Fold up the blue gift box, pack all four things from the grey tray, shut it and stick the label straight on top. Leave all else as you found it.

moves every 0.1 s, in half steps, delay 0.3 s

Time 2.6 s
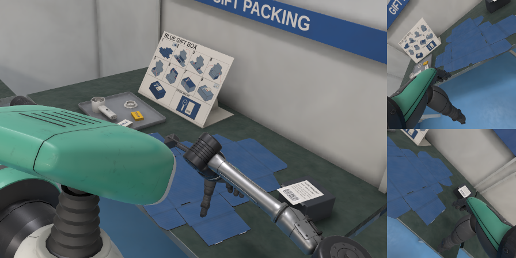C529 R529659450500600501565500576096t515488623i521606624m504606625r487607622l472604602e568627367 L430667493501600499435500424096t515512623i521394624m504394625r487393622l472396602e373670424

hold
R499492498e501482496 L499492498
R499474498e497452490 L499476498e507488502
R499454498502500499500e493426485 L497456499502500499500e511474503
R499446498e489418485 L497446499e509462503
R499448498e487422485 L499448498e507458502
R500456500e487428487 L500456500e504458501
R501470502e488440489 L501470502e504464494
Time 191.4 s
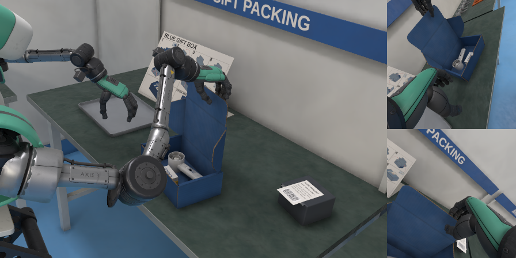C529 R526627527529594519577465553017t515531624i521564625m504561626r488563622l473565609e483634432 L452660550500600500400500507064t515492624i521414626m504413625r487413622l472411609e347626574

Rt500505500i500495500m500495499r500494500l500495500
Rt500505500i500495500r500494500l500495500
Rt500500499i500495500m500499499l500496500
Rt500500499i500495500r500499499l500497500
Rt501510497i500497499m500497499r500498499l500499500
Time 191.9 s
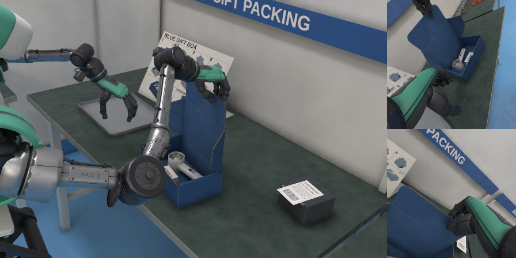C529 R526627527529594519578465553003t515537625i521557625m504553626r488554622l472557609e483634432 L452660550500600500400500507064t515492624i521414626m504413625r487413622l472411609e347626574

Rt502519494i499495497m500495498r500498499
Rt502524491i499492495m501494497l501499500
Rt502522492m501494497r501497499l501498499
Rr501496498
Rt502520492
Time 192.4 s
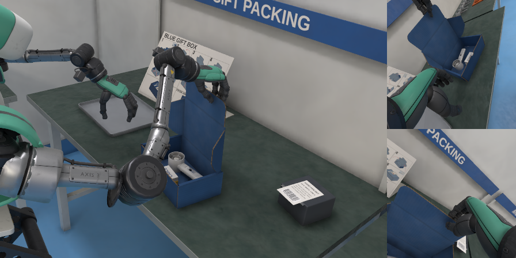C529 R526627527529594519577465553000t515539624i521553625m504552626r487552622l472555610e483634432 L452660550500600500400500507064t515492624i521414626m504413625r487413622l472411609e347626574

Rm500493497
hold
hold
hold
hold
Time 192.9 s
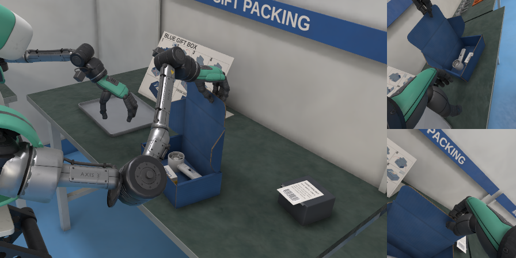C529 R526627527529594519577466553000t515540624i521553625m504552625r487552622l472554609e483634432 L452660550500600500400500507064t515492624i521414626m504413625r487413622l472411609e347626574

hold
R490498495509502489500e503514478
R482500489517502475500e501530458 Le501494502
R477504486522502470500
R477504486522500470500m501493496r500498499
R477508486520500470500
R477508488520500470500
R477510488522500470500
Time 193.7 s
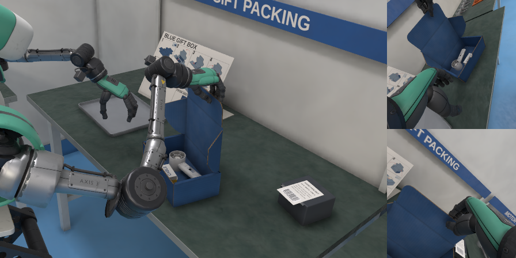C529 R524627525541587528572450548000t515540624i521554625m504552626r487551621l472554609e483639425 L452660550500600500400500507064t515492624i521414626m504413625r487413622l472411609e347625574

R477512486522500470500
R477514486522502470500
R479516488522502470500e479534467
R482520489522502470500e479530469
R484522488522502470500e474532473
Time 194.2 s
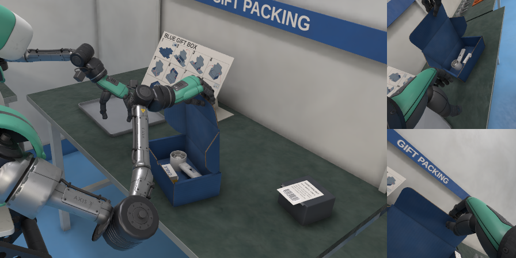C529 R519628522562566543554425537000t515540624i521555625m504552626r487552622l472555609e479650414 L452660550500600500400500507064t515492624i521414626m504413625r487413622l472411609e347625574

R484524490522502470500
R486528490520500470500t501519493
R488532489520500470500
R488536489522502470500
R489548491522502470500t501518493i499488496m500491495r501497499
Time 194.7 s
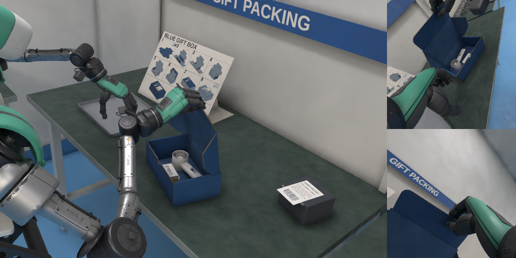C529 R513631519577537552531407521000t515540624i521556625m504552626r487552622l472556610e473658406 L452660550500600500400500507064t515492624i521414626m504413625r487413622l472411609e347625574

R489558491522502472500
R494564494520502477500
R501568496515500481500
R511568501513500483500i500492497
R516564503512502484500
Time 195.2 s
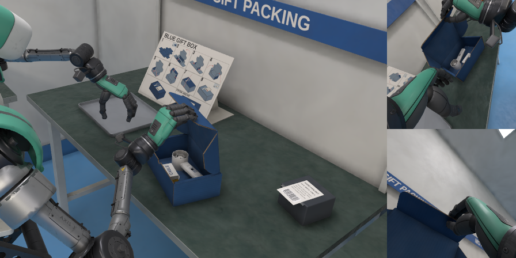C529 R508639517583505556504400503000t515541624i520554625m503553626r487553622l472555609e467664403 L452660550500600500400500507064t515492624i521414626m504413625r487413622l472411609e347625574

R514542504508502491500
Rt503520492i500495498
R508510499501500502500
R508510499
hold
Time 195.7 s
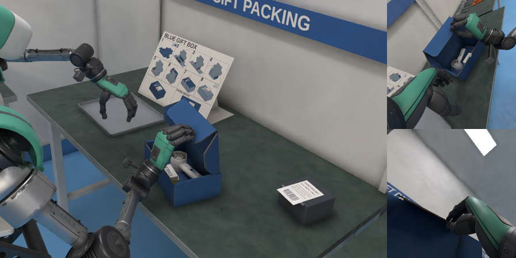C529 R509652517582485556487401492000t514539625i520552625m503554626r487554622l473553609e465666409 L452660550500600500400500507064t515492624i521414626m504413625r487413622l472411609e347625574

R506508500498502507500t502515494i500496498m501492496r501496498 L505500503t500497500i500502500m500503500r500503500l501504500
R504492501491506518500t501505499i500498500m501497499r500499499e502500487 L516496510495502497500t500495500i500504500m500505500r500505500l501506500
R503476501485510530500t500499500i500501500m500501500r500501500l500501500 L526492517488502495500t500495500i500504500m500505500l500505500
R500464500480510536500t500499500i500501500r500501500l500502500 L530492522484504495500t500495500i500505500m500505500r500505500l500505500
R496460499479510534500t500498500i500502500m499502500r500502500l500503500 L531492524483504493500t500496500i500505500m500505500r500505500
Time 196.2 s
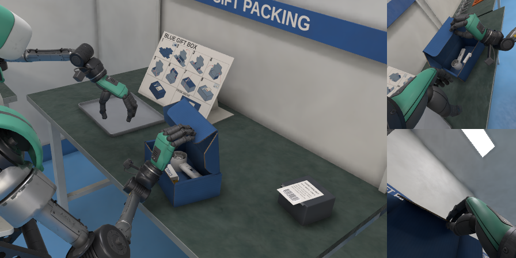C529 R509652517582484556486401492000t514539625i521553625m503555626r487554623l473553609e465666410 L452660550500600500400500507064t515492624i521414626m504414625r487413622l472411609e347625574

R493458498481506533500t500497500i500502500m500502500r500503500l500503500 L531492524485504492500t500499500i500501500m499500500
R492454496481502533500t500494500i500505500m500506500r500507500l500507500 L530492522486502494500t500495500i500503500m500501500
R492454494481500533500t501490499i500512499m501510499r500511499l498512501e507494502 L532492521486502494500t500499500i500502500m500501500
R492456494481500533500t501487499i500519498m501514499r501511499l499512501e512490511 L532492521486504494500t500496500i500503500
R499460492481498533500t501484500i500521499m501516500r501512500l499516501e517484513 L530492522485504492500t500501500i500501500
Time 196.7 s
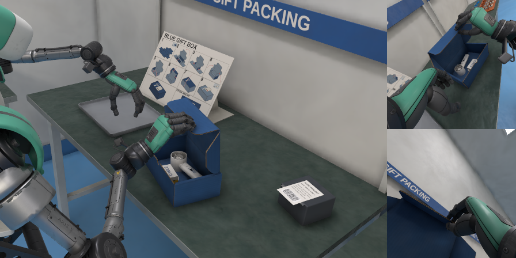C529 R509645517586513549512401507004t514537625i521556625m503557626r487556622l473555609e463667406 L459658554504599488401506509049t515485624i521421626m504421625r487421622l473420609e351627574

R506466492481496533500i500511500r500512500l500513500e523480512 L530492522485504492500
R510468491479494532500i500503501m500506500l501510499 L530492522486502494500t500501500
R511470490479494532500i500498501 L530492522484502495500
R513470489481494533500l500502500 L530492522484504495500
R513472489481492533500 L531494524486504494500
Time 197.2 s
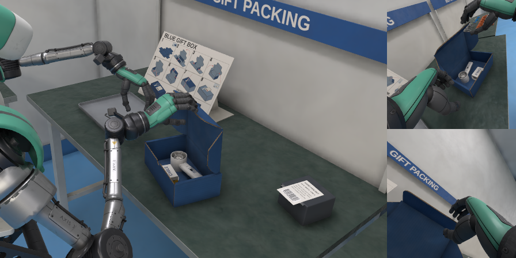C529 R507634515575550544543413525044t515519625i521579624m504576626r488573622l472575610e467664408 L468656560510596473402514512046t515483624i521423626m504422625r487422622l473420609e358631574

R520480479485486532500 L531492524486502494500
R531490467489482531500 L532492521485502492500
R537496459491480532500 L531492519485504492500
R537496459493478532500 L531492519486504494500
R538498461493478532500 L532492521486502494500
